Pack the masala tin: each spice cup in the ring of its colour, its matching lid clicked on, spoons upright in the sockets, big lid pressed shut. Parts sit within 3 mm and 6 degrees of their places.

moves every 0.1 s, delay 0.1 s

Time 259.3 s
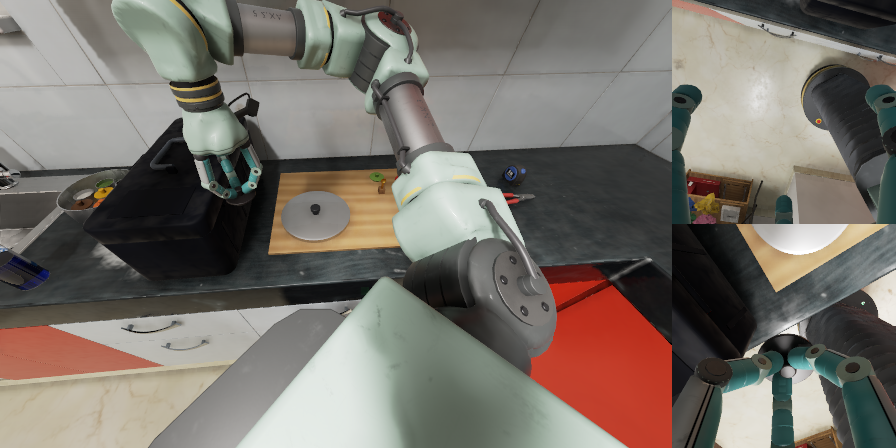C548 R452568334500600500556500417009t500491644i512506645m487505645e517521358 L375528278500600500567500574142t500582647i571459647m429459647e394492214 E452548

B551542501
Ri481495489m520495489 B553543501
B555545501
B556546501
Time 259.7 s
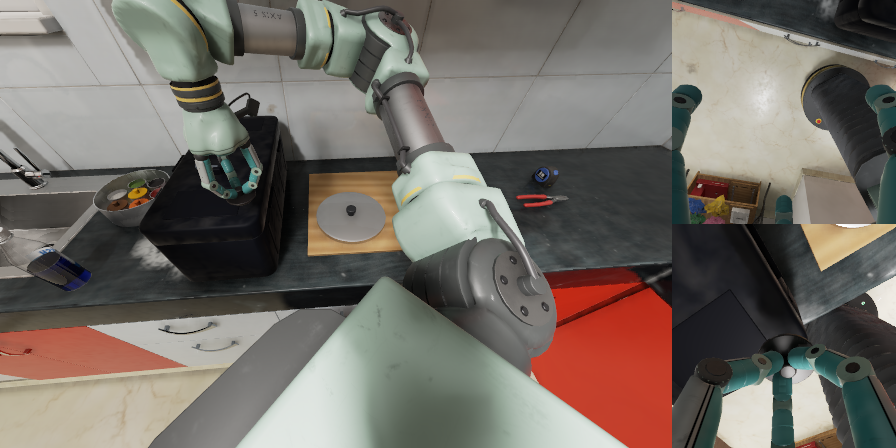C548 R452568334500600500556500417009t500491644i512506645m487506645e517521358 L375528278500600500567500574142t500582647i571459647m429459647e394492214 E452548

B557546501
B557546501
B557547501
B557547502
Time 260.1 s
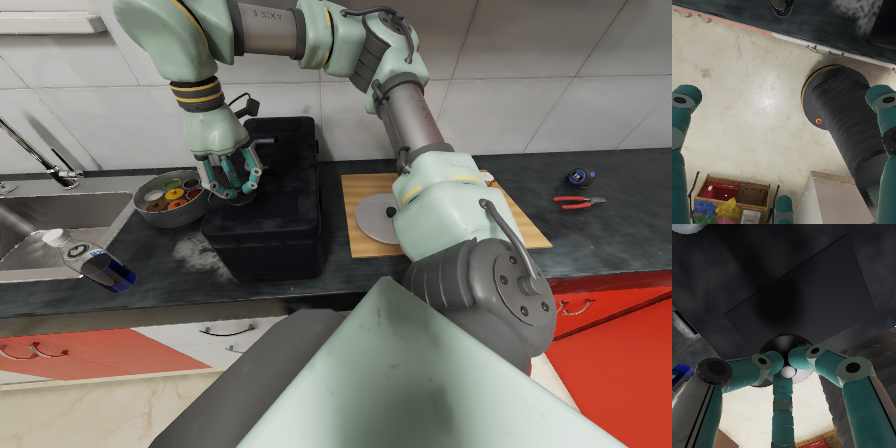C548 R453568334500600500556500417009t500491644i512506645m487506645e518521358 L375528278500600500567500574142t500582647i571459647m429459647e394492214 E452548

B556546502
B556545501
B555545501
B553544501
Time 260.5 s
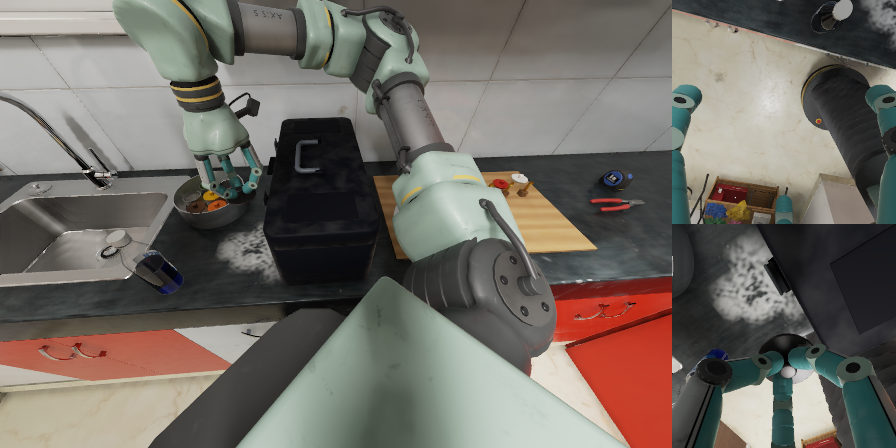C548 R453568334500600500556500417009t500491644i512506645m487506645e518521358 L375528278500600500567500574142t500582647i571459647m429459647e394492214 E452548

B551542501
R502498498 B550540501
B547539501
B544537501
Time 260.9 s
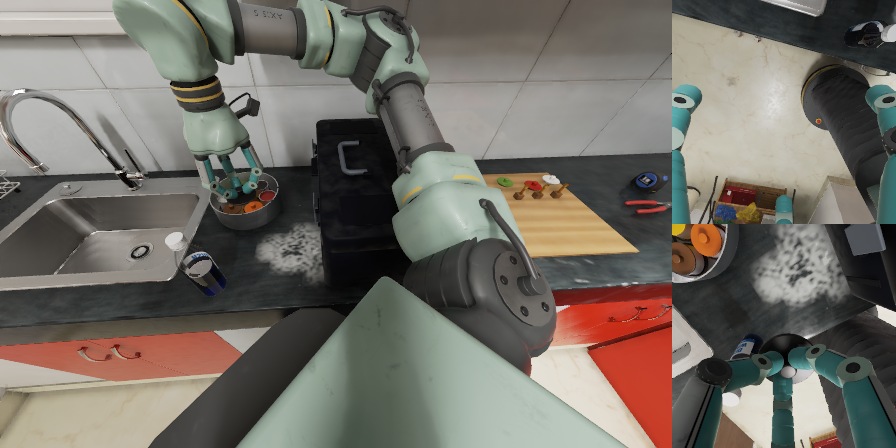C548 R453568334500600500556500417009t500491644i512506645m487506645e518521358 L375528278500600500567500574142t500582647i571459647m429459647e395492213 E452548

B542534501
B539531501
B536529500
B532526500
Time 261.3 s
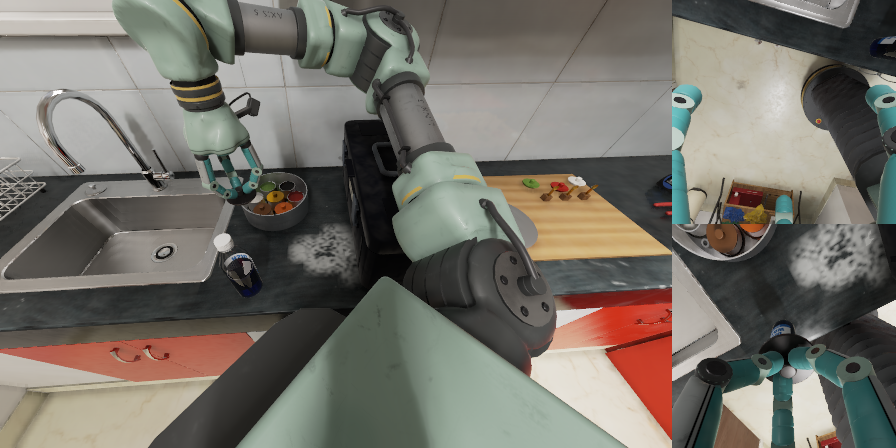C548 R453568334500600500556500417009t500491644i512506645m487506645e519521358 L375528278500600500567500574142t500582647i571459647m429459647e395492213 E452548

B529523500
B525520501
B521517501
B516514500
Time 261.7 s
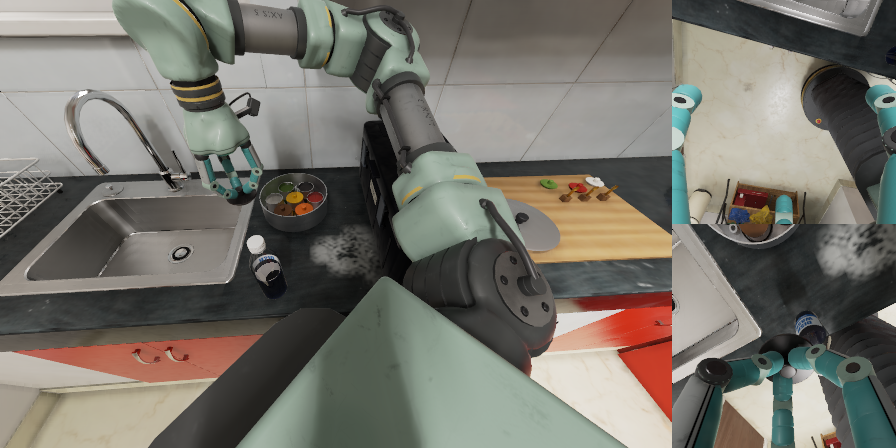C548 R453568334500600500556500417009t500491644i512506645m487506645e519521358 L375528278500600500567500574142t500582647i571459647m429459647e395492213 E452548

B512510500
B508507500
hold
hold
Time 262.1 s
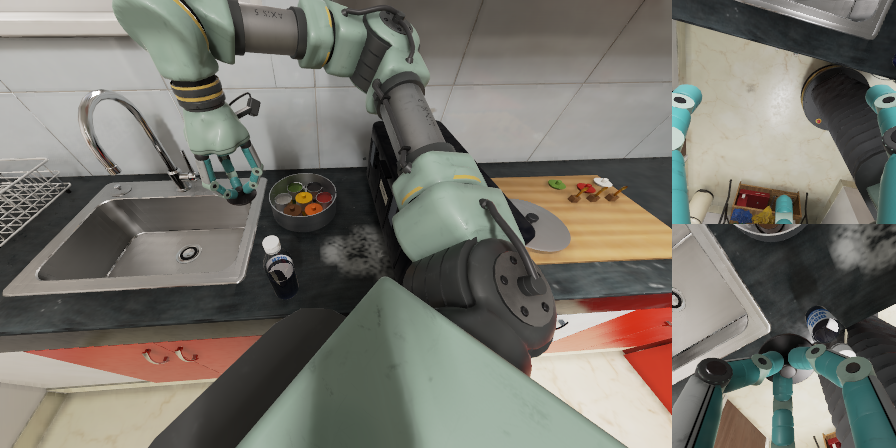C548 R453568334500600500556500417009t500491644i512506645m487506645e519521358 L375528278500600500567500574142t500582647i571459647m429459647e395492213 E452548

hold
hold
hold
Rt500507496i480495489
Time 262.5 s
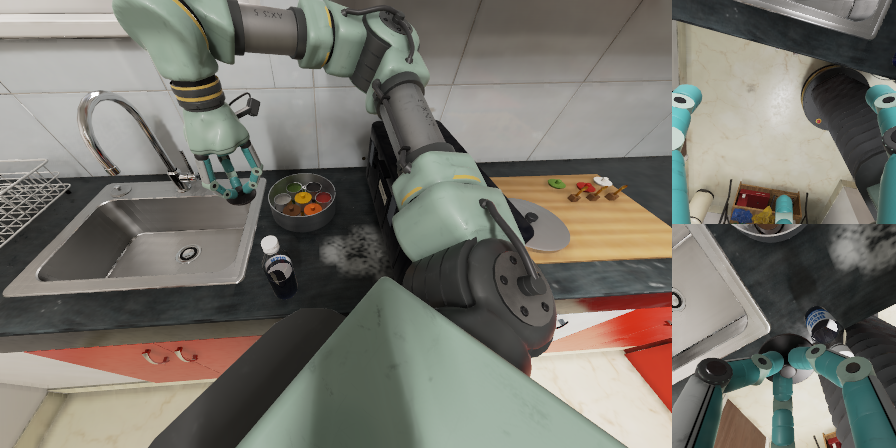C548 R453568334500600500556500417009t500491644i512506645m487506645e517521358 L375528278500600500567500574142t500582647i571459647m429459647e394492214 E452548

hold
hold
hold
R504509506
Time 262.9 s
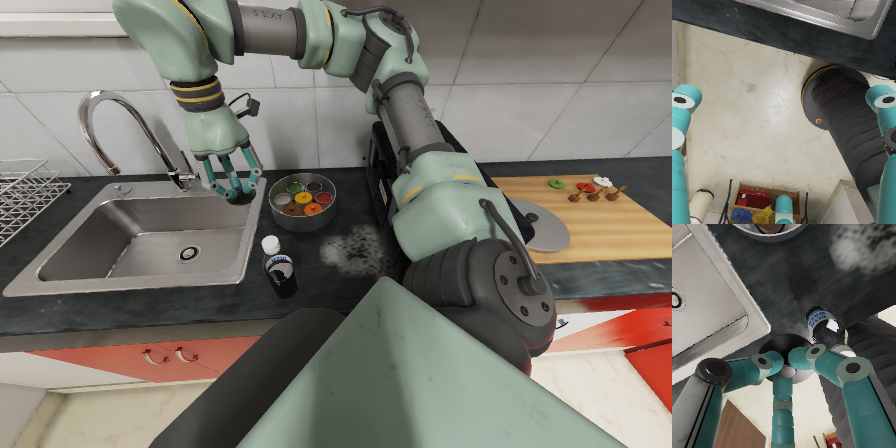C548 R453568334500600500556500417009t500491644i512506645m487506645e518521358 L375528278500600500567500574142t500582647i571459647m429459647e394492214 E452548

R507520515
R511534526
R514543535
R518546544
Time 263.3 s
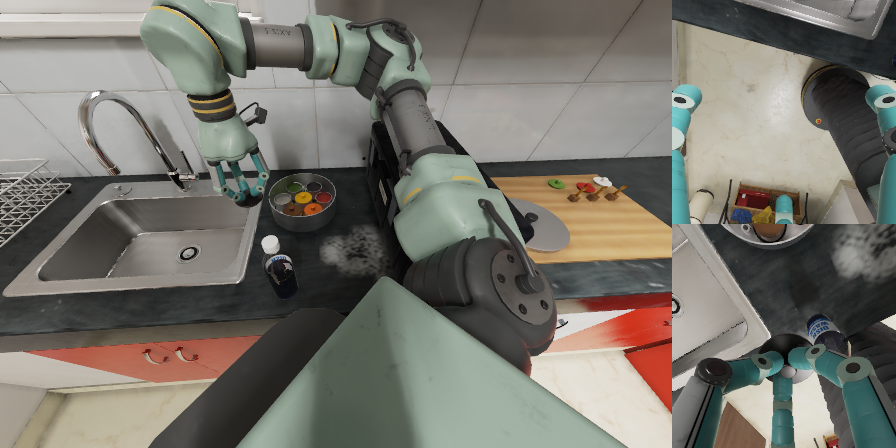C548 R455576341500600500556500417009t500491644i512506645m487506645e522527360 L375528278500600500567500574142t500582647i571459647m429459647e394492214 E452548

R521544549
R523537555
R524531558
R525527561
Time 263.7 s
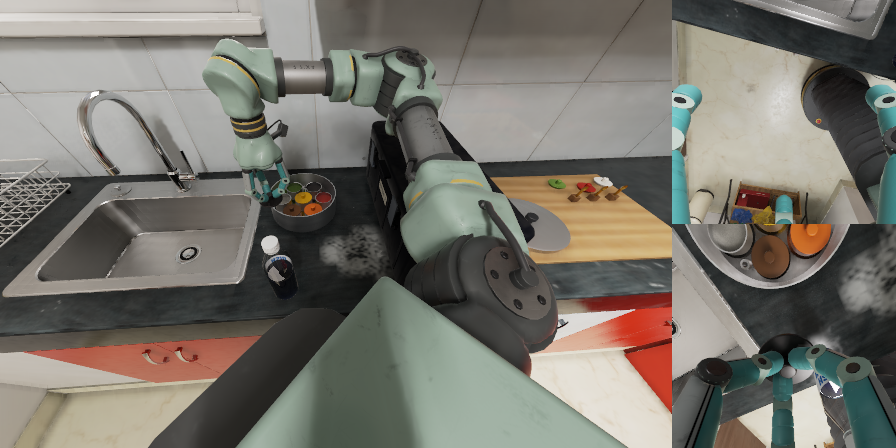C548 R461589357500600500556500417009t500491644i512506645m487506645e532535363 L375528278500600500567500574142t500582647i571459647m429459647e394492214 E452548

R526524562
R526523563
R526521563
R526521563
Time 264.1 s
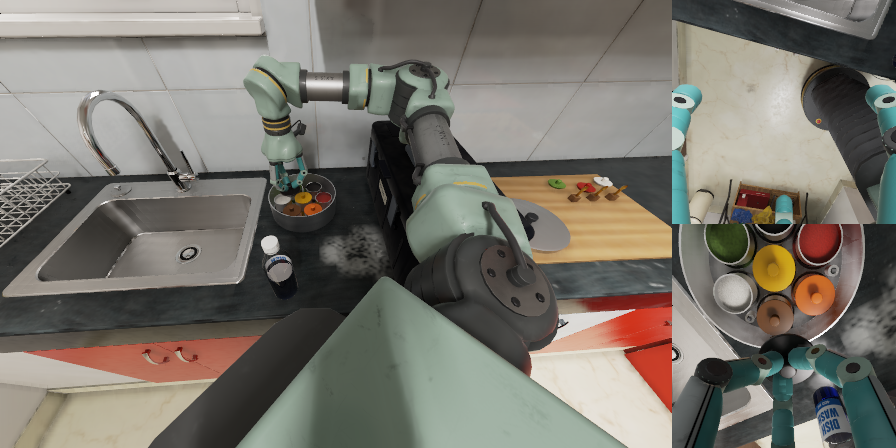C548 R469597377500600500556500417009t500491644i512506645m487506645e539539363 L375528278500600500567500574142t500582647i571459647m429459647e394492214 E452548

R526521563501501500500
R526521562
R524521559
R519523545
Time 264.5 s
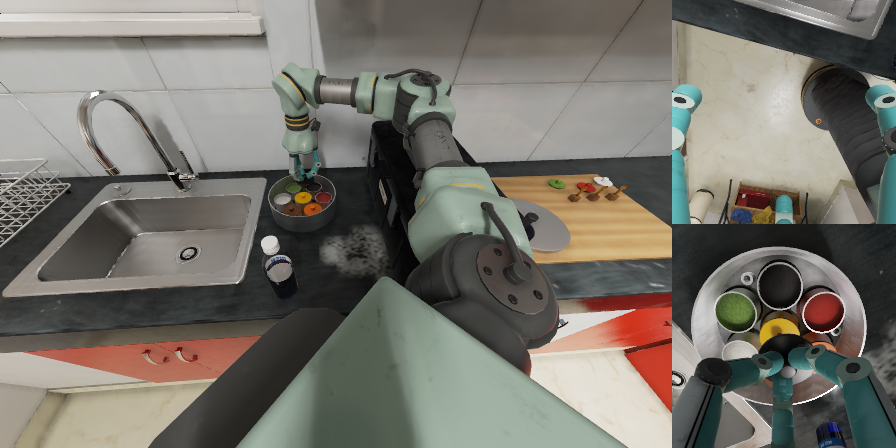C548 R477604396500600499555500417009t500491644i512506645m487506645e540543364 L375528278500600500567500574142t500582647i571459647m429459647e394492213 E452548

R513523530
R507517515
hold
hold
